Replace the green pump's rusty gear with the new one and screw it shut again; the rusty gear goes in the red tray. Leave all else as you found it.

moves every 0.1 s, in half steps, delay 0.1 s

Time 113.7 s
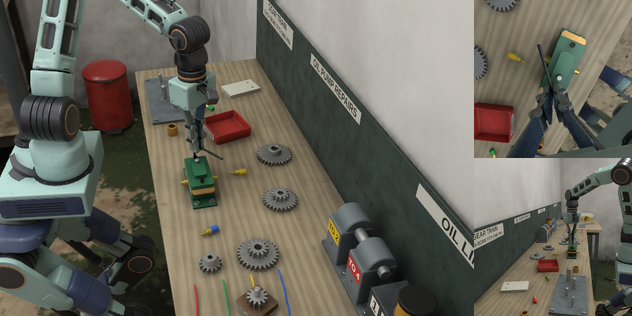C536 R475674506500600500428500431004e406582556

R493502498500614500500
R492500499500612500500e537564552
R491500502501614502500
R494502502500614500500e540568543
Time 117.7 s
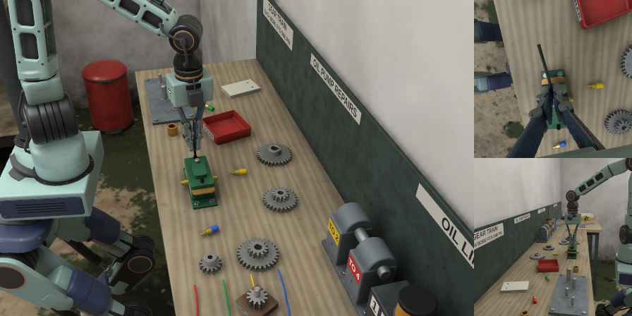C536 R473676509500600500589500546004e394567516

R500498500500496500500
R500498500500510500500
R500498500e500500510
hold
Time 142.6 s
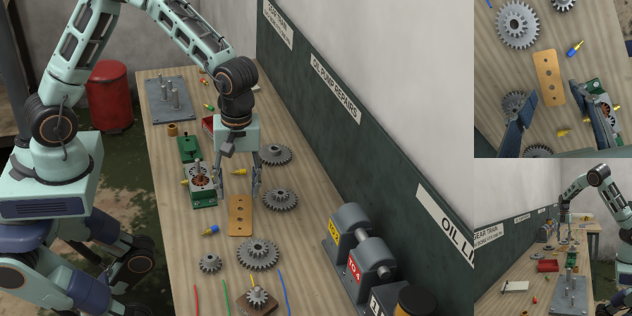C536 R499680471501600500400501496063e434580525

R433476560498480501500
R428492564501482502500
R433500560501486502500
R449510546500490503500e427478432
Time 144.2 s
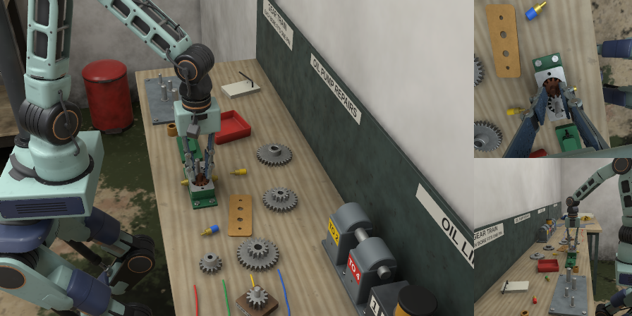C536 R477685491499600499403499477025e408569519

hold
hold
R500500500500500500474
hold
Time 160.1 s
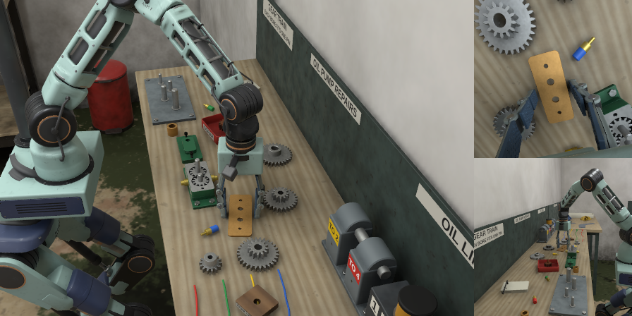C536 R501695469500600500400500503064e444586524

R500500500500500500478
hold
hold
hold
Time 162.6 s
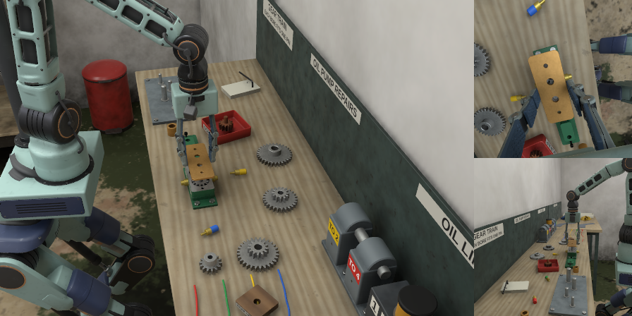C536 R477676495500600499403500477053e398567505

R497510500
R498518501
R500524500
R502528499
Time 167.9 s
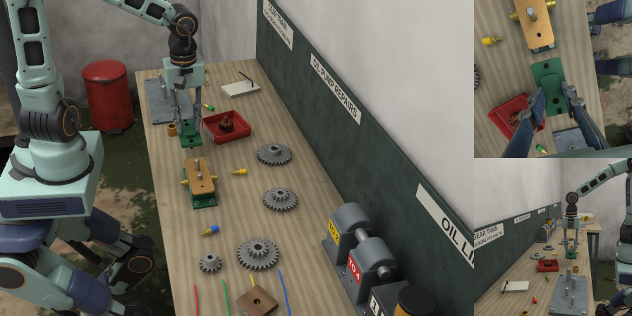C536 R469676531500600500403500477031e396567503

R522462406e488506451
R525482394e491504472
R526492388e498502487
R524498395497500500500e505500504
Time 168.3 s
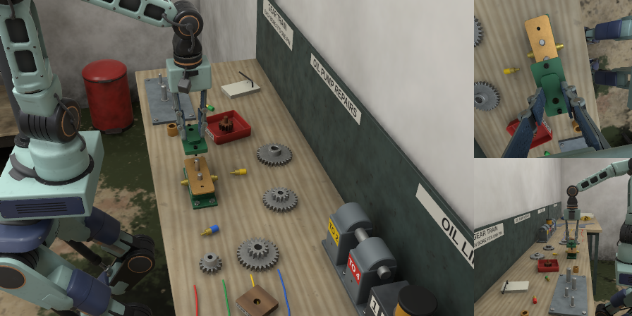C536 R473669510500600500403500478031e393568491

R520508423e512498516
R512518456e515498526
R507512482e511498522
hold
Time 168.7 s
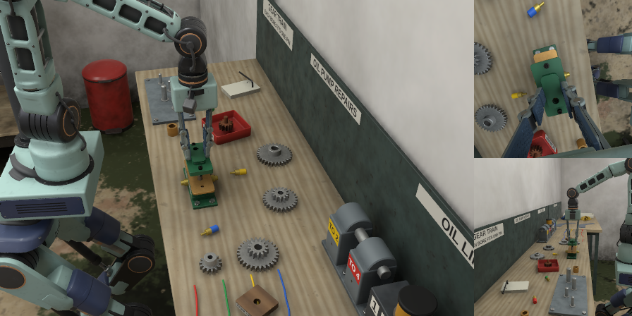C536 R476672495499600499403499478031e395567494

hold
hold
R501504502e504500499
R501512502503500500500e509502496
R501518502e512504486
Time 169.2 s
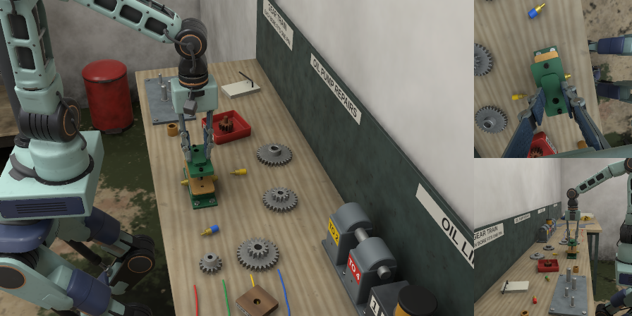C536 R477673495500600499403500478031e396567495

R501524502e513504480
R501522502
R500516500
R500514500500500500500
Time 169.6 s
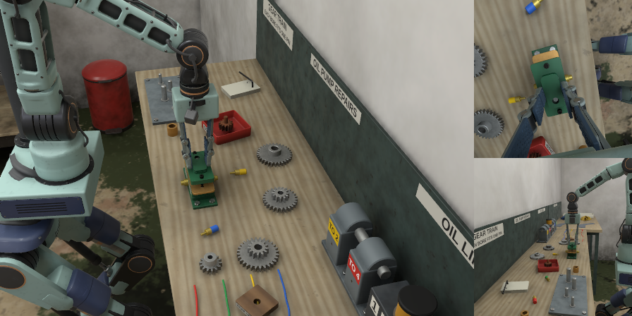C536 R477678495499600500403499477031e399568492

R499514498
R500508500
hold
R500498500
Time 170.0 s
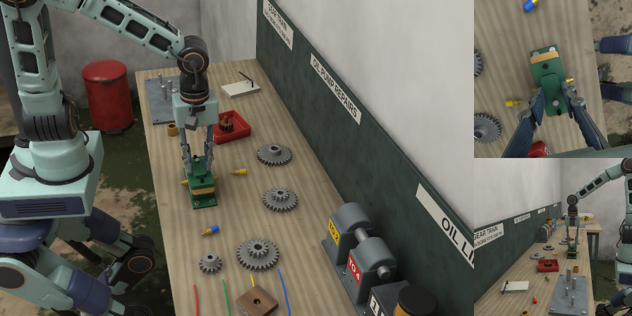C536 R476682495499600500403499477031e401569489

hold
hold
R500502500500500500512
hold
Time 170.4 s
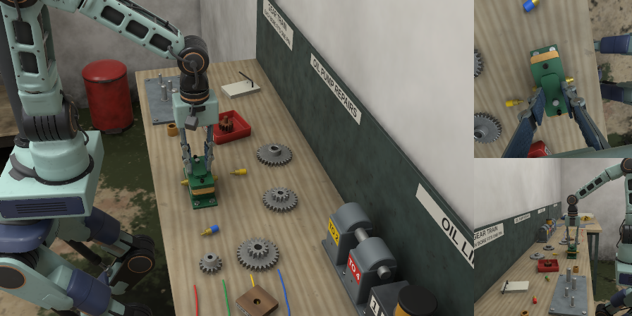C536 R476682495499600500403499477031e400569490

hold
hold
R499496498
R500474500
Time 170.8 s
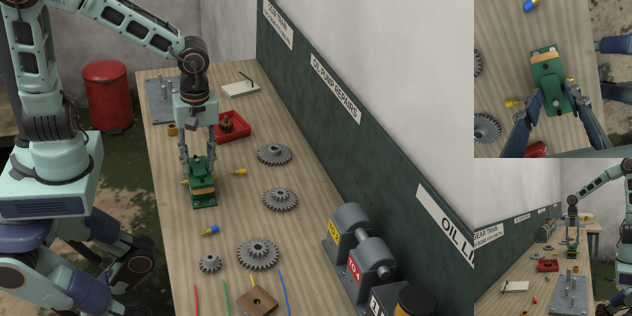C536 R476682495499600500403499477044e401569489

R499454508
R490458537e472494523
R479474566e474502482
R473484588500498500500
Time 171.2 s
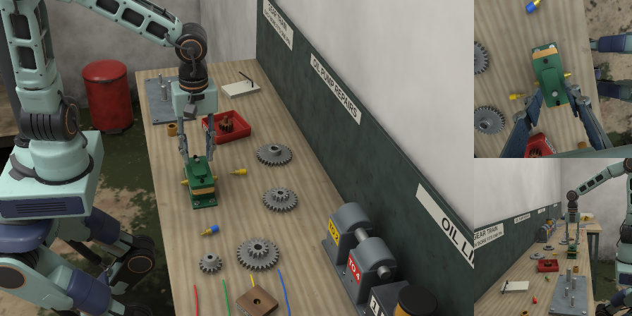C536 R476675499500600500403500477044e397567495

R471492604500494500500
R477498612500476500500
R488500617501448502500
R502502616501426502500
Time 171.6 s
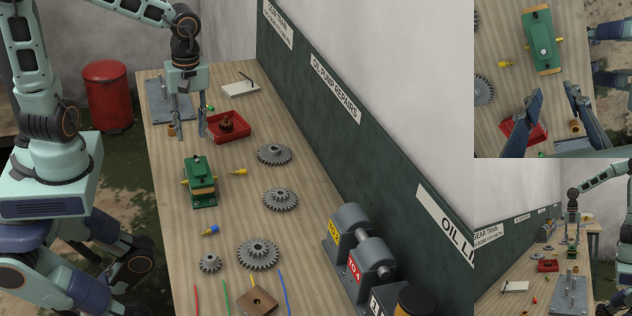C536 R471673521500600499405500469044e394567494

R519502616500412500500
R532500606500406500500
R539500596500404500500
R544500589500402500500e522524609
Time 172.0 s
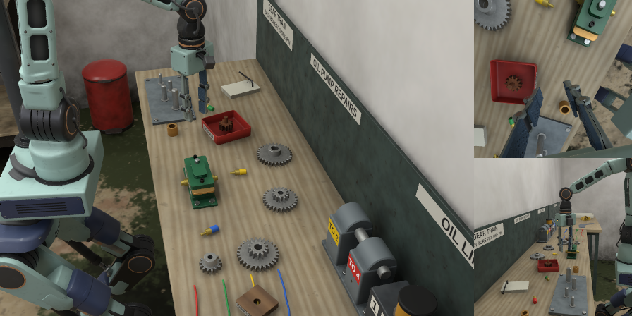C536 R474673545500600497441498419044e399567518

R545502584498404501500
R541502582498406501500
R542500579498404501500
R542500579498404501500
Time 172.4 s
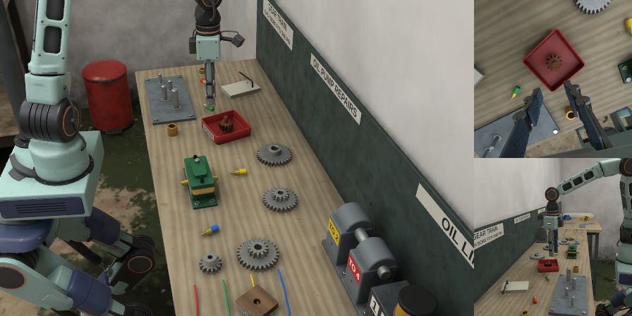C536 R483673564501600496510496401044e405573538

R542502579498404501500
R540502580498404501500
R541500582497404502500e544538545
R544500585497404502500e550546547
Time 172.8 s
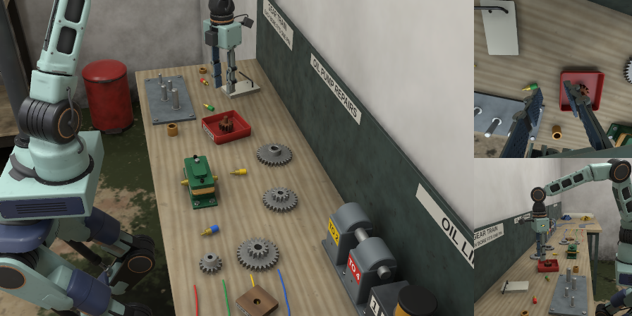C536 R493673582502600494575495434044e415580548

R546502591498406504500e556554545
R548500591498408504500
R548500594497414502500
R547510590497428502500
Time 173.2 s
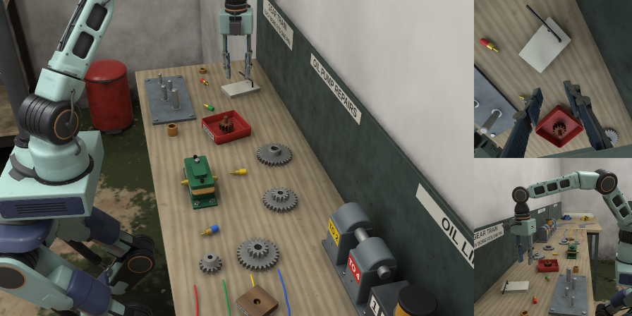C536 R503673602502600493600498500044e428593559

R544530585500442503500
R535546564500460503500
R518548531500482500500
R507538512
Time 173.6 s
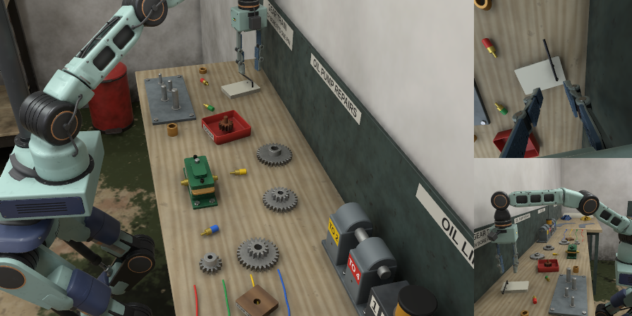C536 R512679619503600491590501543044e443615568

R501518504
hold
hold
hold
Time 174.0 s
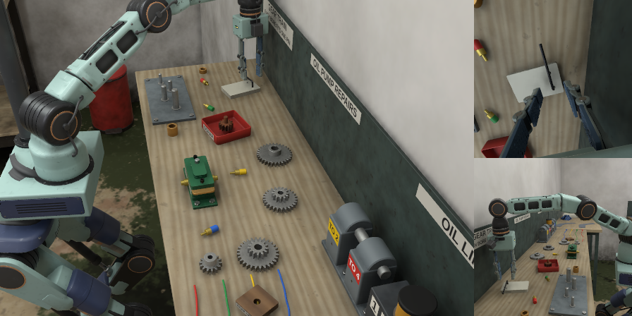C536 R513685620503600492589501545044e444617569

R500514500503500500474
R500528500504500502500
R502530499504500502500
R502526499
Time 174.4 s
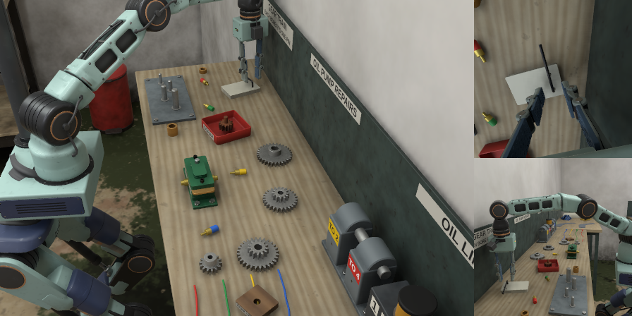C536 R512688620503600493589501545030e443616568

R499514498
R500504500
hold
hold
R500500500500500500482
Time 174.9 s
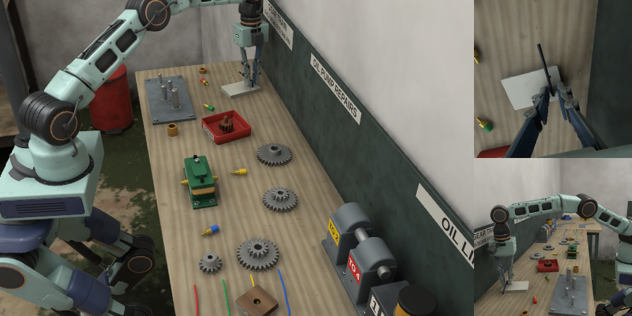C536 R513691620503600494589500545018e443616568

hold
hold
hold
hold
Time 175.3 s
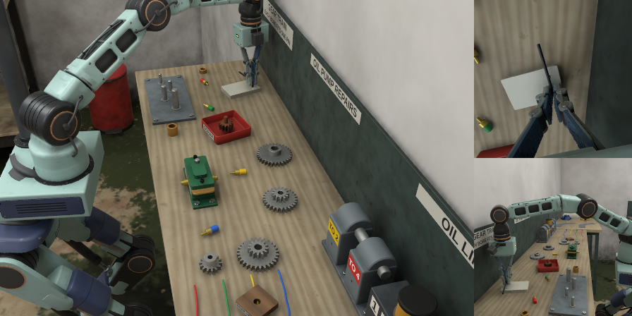C536 R513691620503600494589500545004e443616568

hold
R500496500
R500474500
R499450498500498500500
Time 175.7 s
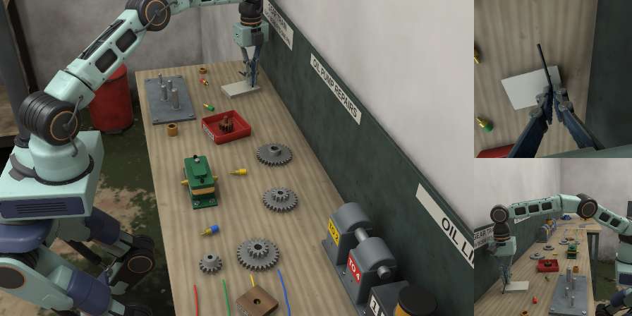C536 R513690620502600494589500545004e443616568

R497434492500496500500
R494428482500494500500
R486430461501492502500
R478440437500490503500e458420464
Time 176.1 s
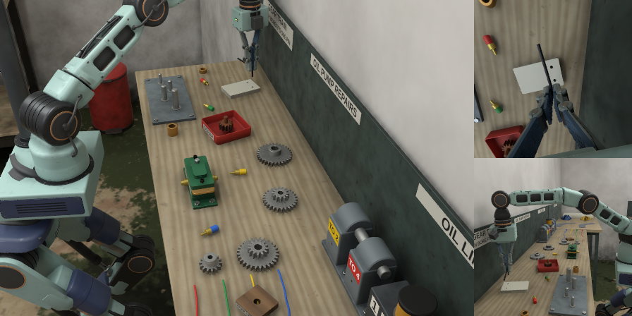C536 R512676617503600495587500549004e442612566

R469460416500488503500
R463482400501486502500
R460494390500484500500
R459498386498482501500
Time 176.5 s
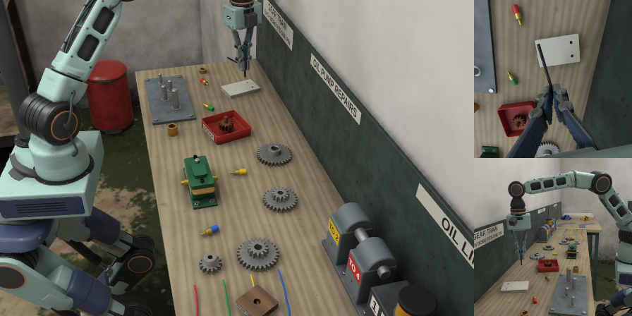C536 R505668598502600497582500557004e431591554

R459502388498482504500
R462502389500482503500
R460500387500482503500
R460500387500482503500
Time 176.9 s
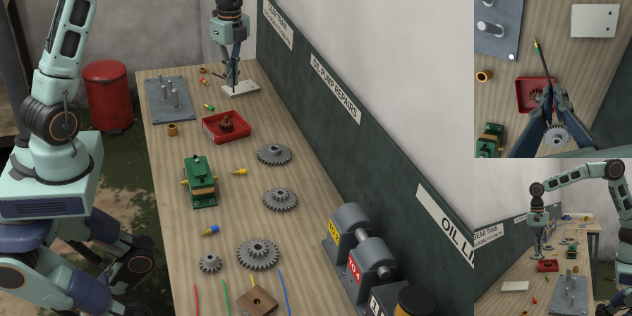C536 R496668573502600498573500568004e420577537

R460500387500482503500
R460500390500482503500
R460500390500482503500
R462498389500482503500
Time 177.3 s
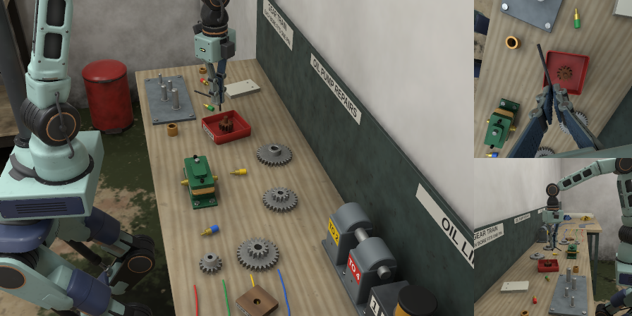C536 R486669548501600499563500578004e409569521

R463498388500484503500
R463500390501486502500
R462500393500488500500
R464500399498490501500e458498457
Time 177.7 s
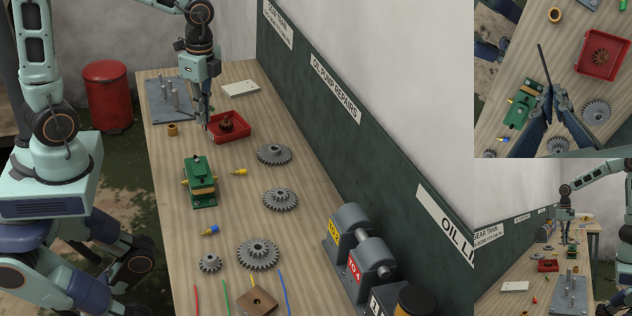C536 R477668524500600500553499585004e398567509

R472500423498492501500e472500466
R482500449e482502479
R492498473e494502492
R498500491498500501500
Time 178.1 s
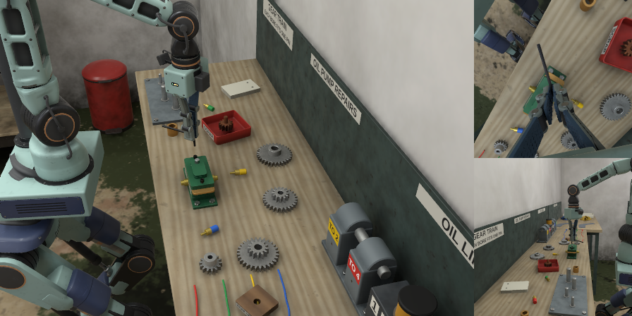C536 R472668508500600500549500587004e390566501

hold
hold
R503508500
R506516501
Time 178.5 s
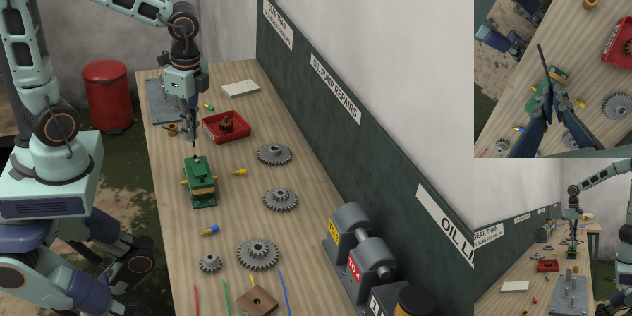C536 R472669508500600500549500587004e390566501

R504524499
R500526500
R498520501
R498512501
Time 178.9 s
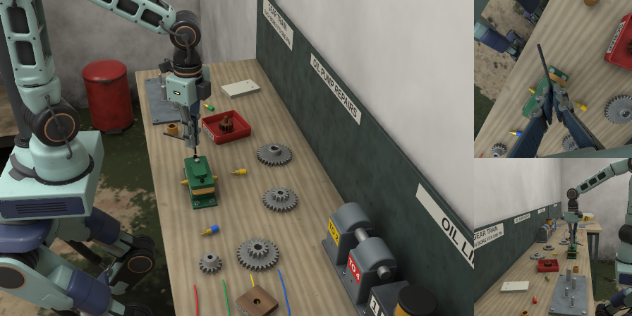C536 R472674508500600500549500587004e393566503

R500508500
R500506500
hold
R502502499
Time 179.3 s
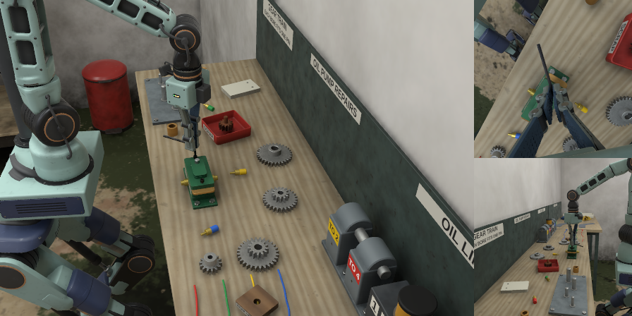C536 R472675508500600500549500587004e394566504

hold
hold
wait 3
R502500503500548500500
R505500504500596500500
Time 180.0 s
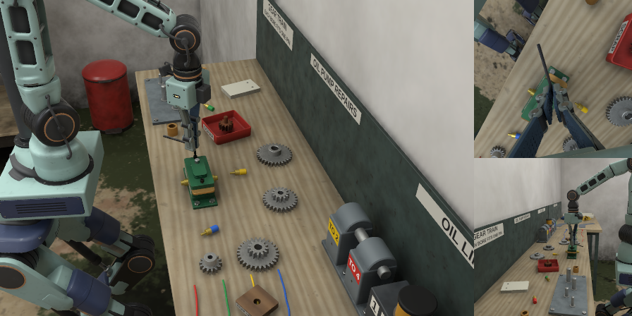C536 R472675508499600500553500585004e394566504

R506500505500612500500
R507502502500614500500
R508502501500614500500
R507502500499616498500
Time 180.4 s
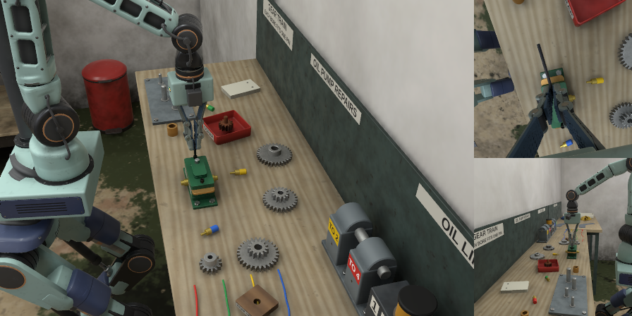C536 R474675509500600500599500516004e395566505

R509500498500616500500
R508500497500614500500
R506500495500612500500
R505500494499614498500
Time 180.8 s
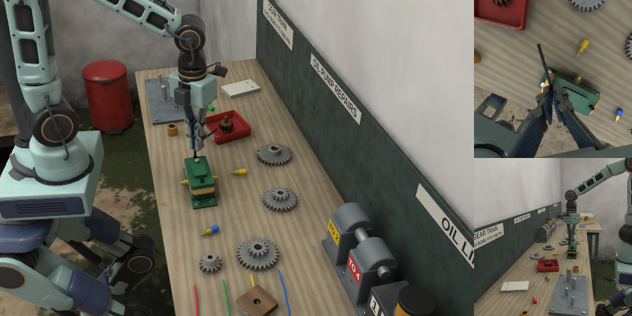C536 R475675508500600500575500434004e396567506

R502500493500614500500
R502500493500614500500
R500500493500614500500
R500500493500614500500
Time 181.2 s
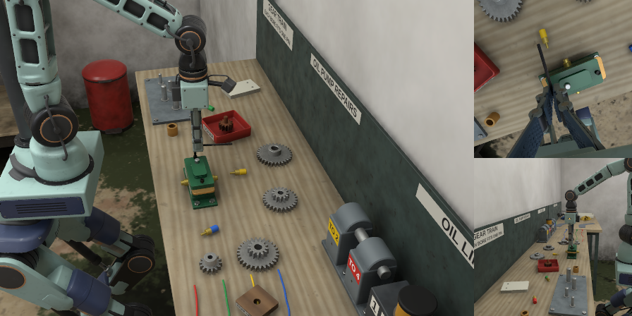C536 R476676507500600500499500400004e397567506

R497500492500616500500
R495500494500616500500
R495500496500616500500
R493500498498614501500
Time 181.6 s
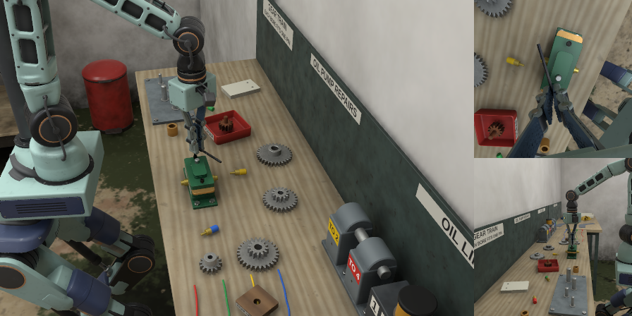C536 R475676505500600500422500437004e396566506

R493500498500614500500
R493500500500614500500
R494500502500616500500e496500491
R492500503500614500500
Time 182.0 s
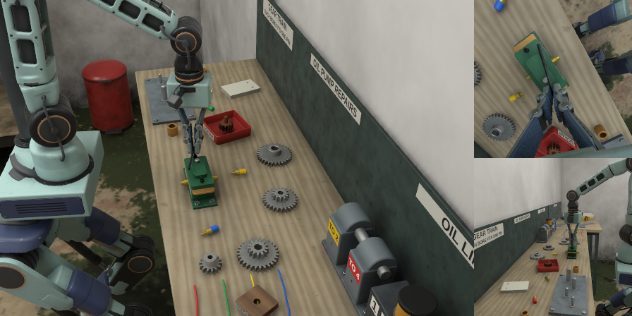C536 R473676505500600499402500519004e395566506

R494500505500616500500
R496498505502608499500
R498492504500560500500
R500486500500504500500
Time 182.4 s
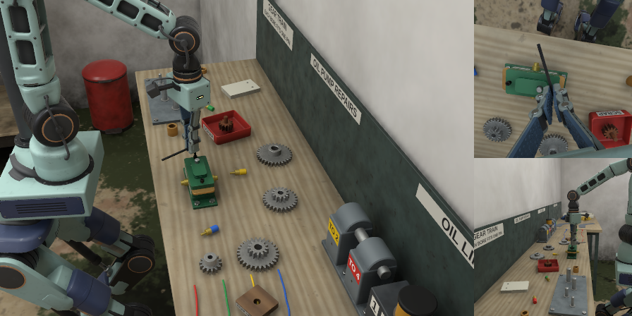C536 R472675506500600499445500583004e394566504

R503490498500446500500
R504498495500404500500
R505502496501388502500
R508500497501386502500
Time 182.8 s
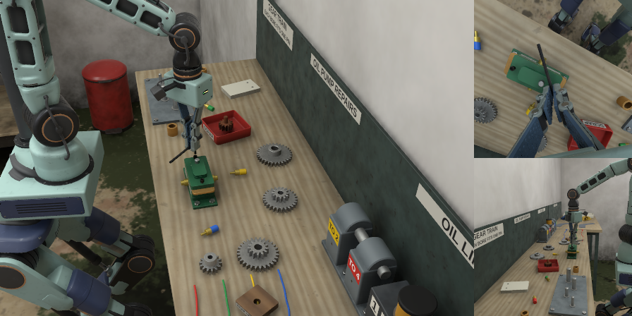C536 R473674505500600499412500548004e393566504

R509500498500386500500
R507500500499386498500
R507500502500386500500
R505500504500386500500
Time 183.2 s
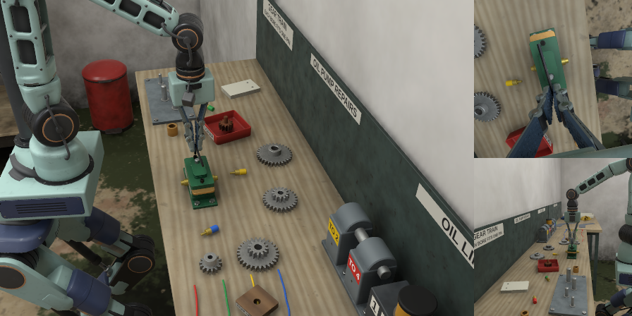C536 R474674505500600499407500464004e395566505

R506502505500384500500
R505500506500386500500
R503500508500386500500
R500500507500384500500
